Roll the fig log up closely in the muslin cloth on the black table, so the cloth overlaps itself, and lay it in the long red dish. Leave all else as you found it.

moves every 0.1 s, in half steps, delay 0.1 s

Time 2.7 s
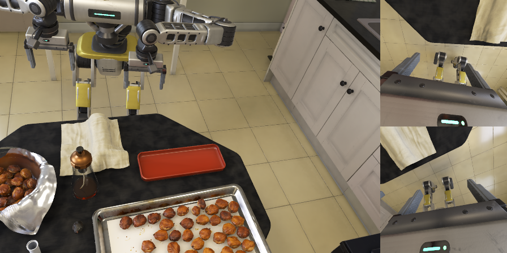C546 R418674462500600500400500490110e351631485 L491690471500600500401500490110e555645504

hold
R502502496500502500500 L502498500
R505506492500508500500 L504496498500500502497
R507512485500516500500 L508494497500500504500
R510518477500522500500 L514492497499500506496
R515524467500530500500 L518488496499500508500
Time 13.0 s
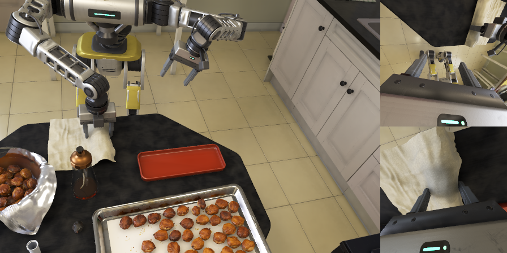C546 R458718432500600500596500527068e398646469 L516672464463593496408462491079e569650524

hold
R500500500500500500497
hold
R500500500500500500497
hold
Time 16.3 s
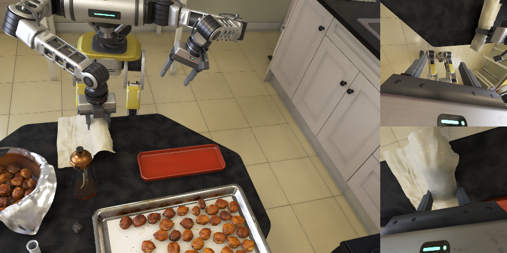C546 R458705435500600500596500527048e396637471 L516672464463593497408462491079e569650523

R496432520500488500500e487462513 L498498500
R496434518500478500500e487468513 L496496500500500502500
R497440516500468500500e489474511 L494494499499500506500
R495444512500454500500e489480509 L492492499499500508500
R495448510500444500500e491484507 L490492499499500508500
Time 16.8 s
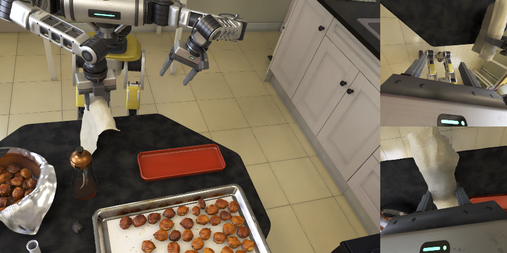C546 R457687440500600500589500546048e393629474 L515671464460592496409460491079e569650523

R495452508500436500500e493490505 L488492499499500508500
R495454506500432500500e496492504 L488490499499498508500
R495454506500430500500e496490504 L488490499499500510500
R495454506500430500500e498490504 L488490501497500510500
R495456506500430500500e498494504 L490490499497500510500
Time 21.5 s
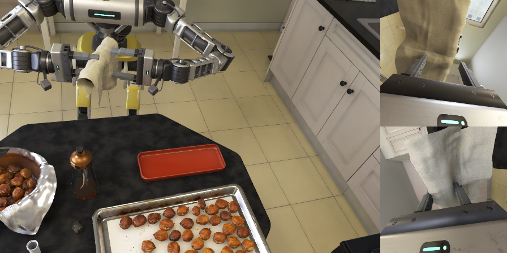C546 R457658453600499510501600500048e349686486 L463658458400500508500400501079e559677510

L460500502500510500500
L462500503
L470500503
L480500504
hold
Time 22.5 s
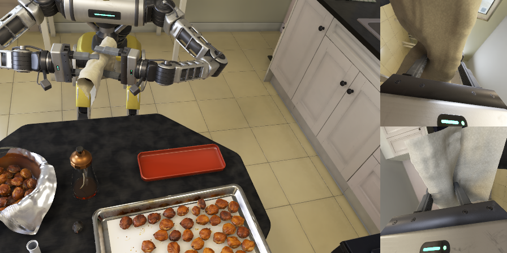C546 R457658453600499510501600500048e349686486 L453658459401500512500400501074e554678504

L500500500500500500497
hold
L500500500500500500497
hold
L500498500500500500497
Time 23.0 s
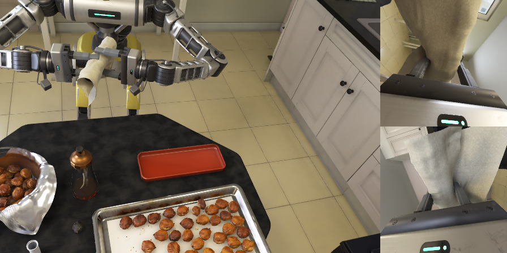C546 R457658453600499510501600500048e349686486 L453658459401500512500400501068e554678504

hold
L500500500500500500497
hold
L500500500500500500497
hold
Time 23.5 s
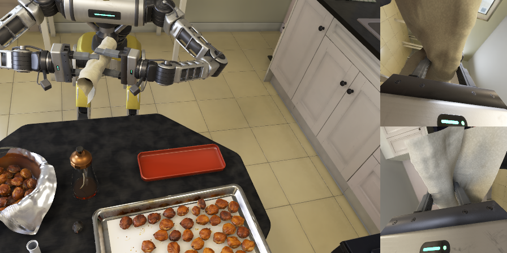C546 R457658453600499510501600500048e349686486 L453658459401500512500400501059e554678504

L500500500500500500497
hold
L500500502500500500497
hold
L500498500500500500497
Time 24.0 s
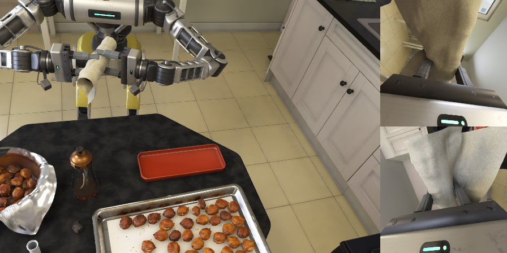C546 R457658453600499510501600500048e349686486 L453658459401500512500400500053e554678504

hold
L500498500500500502497
hold
L500498500500500500497
hold
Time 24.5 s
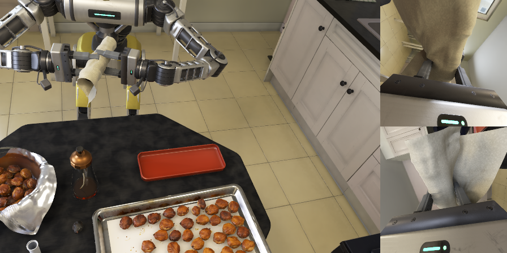C546 R457658453600499510501600500048e349686486 L453658459401500513500400500049e554678504

hold
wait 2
R500502502500500500527
hold
hold
R500500500
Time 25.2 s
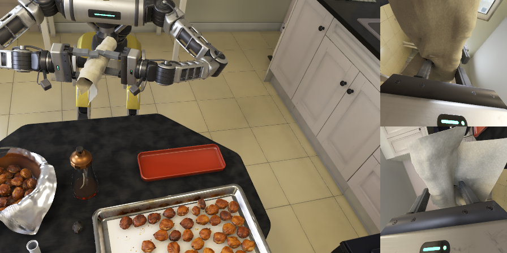C546 R457658453600499510501600500075e348686486 L453658459401500513500400500049e554678504

hold
R496500500
R484500499 L500500500
R468500497
R454498496 L507500493500496498500
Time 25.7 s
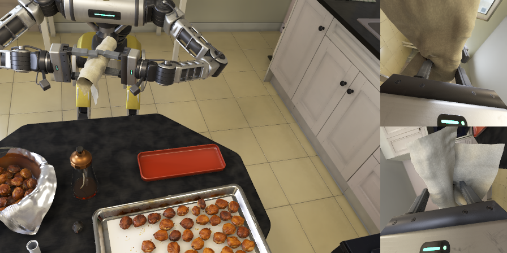C546 R455658452600499510501600500075e346687488 L453658459401500512500400500049e554678504

R440496495 L520500484500492496500
R434494494 L537498469501486492500
R436492494 L552498457501478486500
R442490495e472486522 L565500446502472482500e528462527
R448490495 L576502437502468482500e530460529
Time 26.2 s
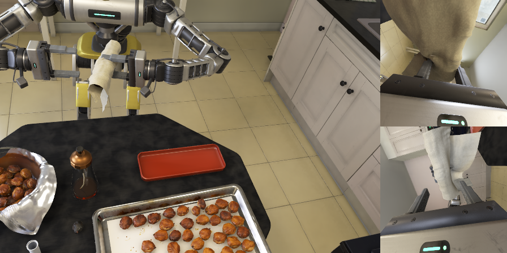C546 R438657451600499509501600500075e338685495 L463658451400509499491400499049e559672508

R456490496 L581504431502464480500
R464492497 L581504429506458480500
R474494498 L579504431508454483500
R484496499 L577508431510448483500
R492498497 L577512431512444483500
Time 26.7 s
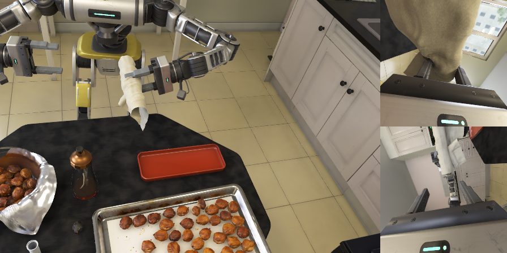C546 R428654450600499510501600500075e334683499 L485660431412528462476404486049e565662515

L576514433511440485500
L576514435513440485500
L576516437513440485500
L574524438513440487500e491460491
L572536442513442491500e486466483
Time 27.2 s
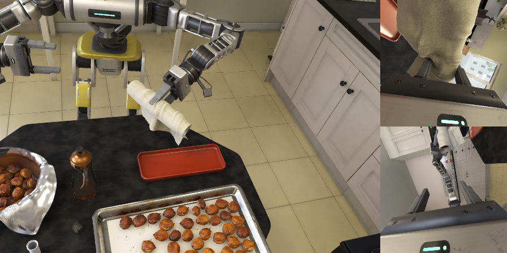C546 R428654450600499510501600500075e334683498 L506665413450546427476411460049e565651516

L567548446513442493500
L563562450512444495500
L559572451512446499500
L559578453512448499500
L552574461512452499500
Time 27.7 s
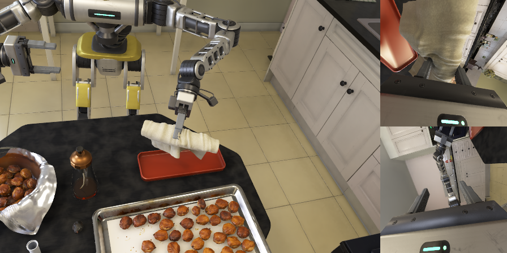C546 R428654450600499510501600500075e334683498 L524681398495558419499418442049e558650506

L543564468510458499500
L534548475508468501497
L524532484506478501500
R500500502 L513516493502486500500
L504504498
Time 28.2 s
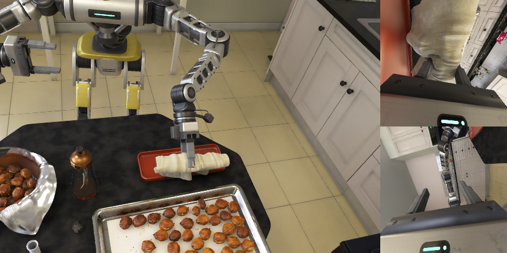C546 R428654450600499510501600500075e334683498 L533696391520564426518424438049e550654498

hold
hold
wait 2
L503500492500500498500
L505504484
L501514490500502498500
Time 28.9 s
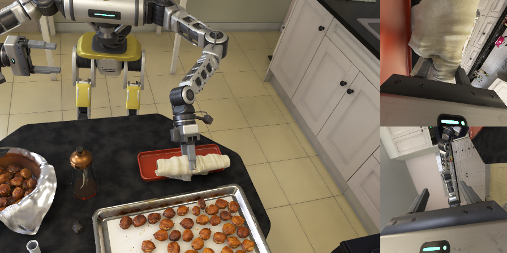C546 R428654450600499510501600500075e334683499 L534696390521564426518423438049e549655496

L500522502
L494528522
L491532537
L490534543
L488534541502500500500e518506518
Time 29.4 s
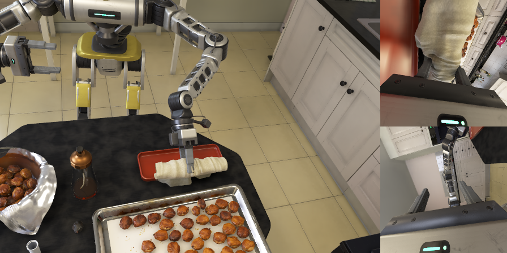C546 R428654450600499510501600500075e334683498 L533704394521564426517423438049e553658500

L488532541510500503500e513498513
L488528543518500506500
L490526539533500509500
L491526535547498512500
L491520527553500515500
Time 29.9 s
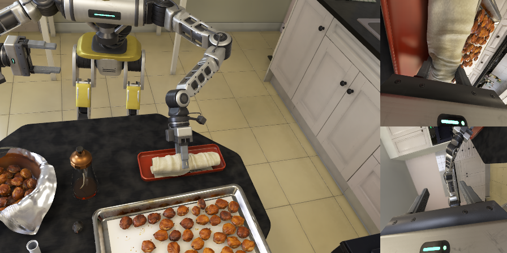C546 R428654450600499510501600500075e334684498 L530713405517578440521438425049e553656500

L492514523555500515500
L492508523555500515500
L489504527555500515500
L492500523547500514500
L494500518535500511500
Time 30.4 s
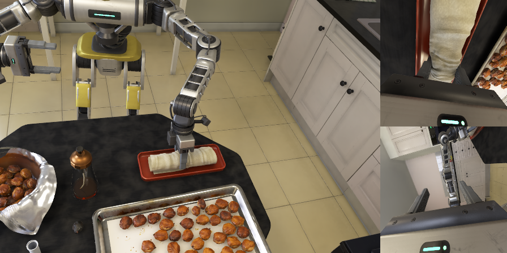C546 R428654450600499510501600500075e334684498 L528716412504599488527487405049e538657488

L499500510518500504500
hold
hold
L502498500500498500500
hold
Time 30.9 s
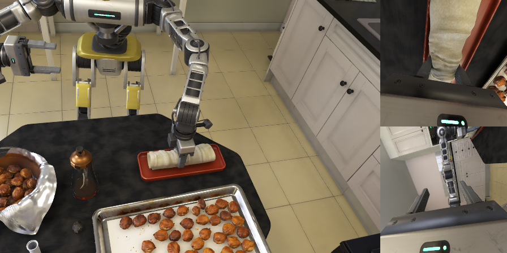C546 R428654450600499510501600500075e334684498 L527716414501600500527500404049e534658486

L500498500500500500500
hold
L500500500500500500515
hold
hold
hold
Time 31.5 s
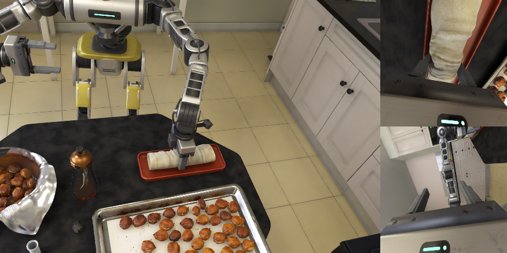C546 R428654450600499510501600500075e334684498 L527716414500600500527500404064e533658486

L500500500
L500498500
L500492500
L500476500
L500458500
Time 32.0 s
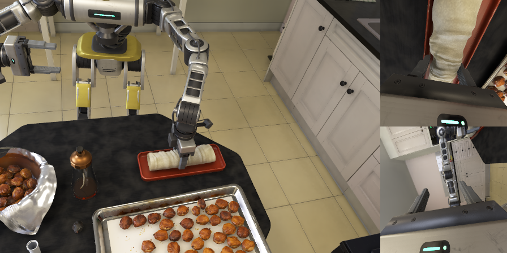C546 R428654450600499510501600500075e334684498 L527715414500600500527500404064e533657486

L500440500
L498428500
L498416500
L500412500
L500426500
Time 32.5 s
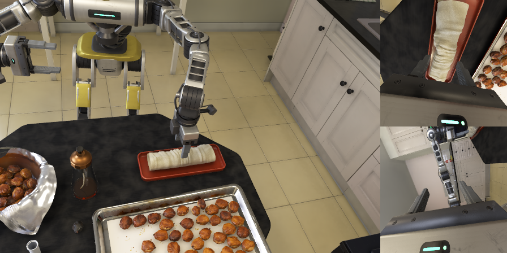C546 R428654450600499510501600500075e334684498 L527695414500600500527500404064e530647486

L498448500
L500474500
hold
hold
hold
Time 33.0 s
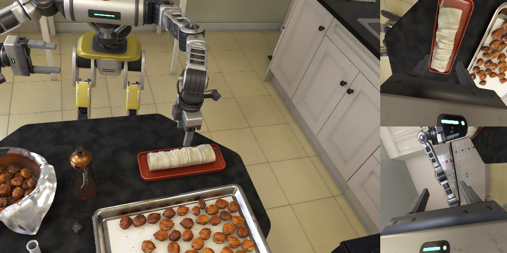C546 R428654450600499510501600500075e334684498 L527686414500600500527500404064e527644485

hold
hold
hold
hold
hold
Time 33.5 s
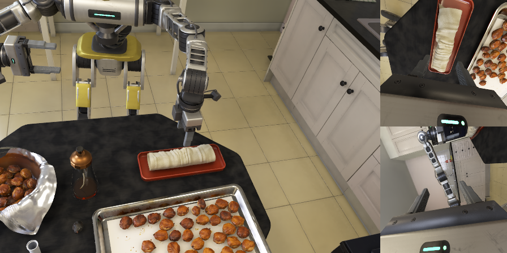C546 R428654450600499510501600500075e334684498 L527686414500600500527500404064e527644485

hold
hold
hold
hold
hold
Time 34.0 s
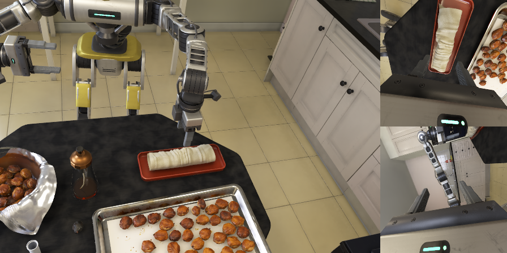C546 R428654450600499510501600500075e334684498 L527686414500600500527500404064e527644485

done
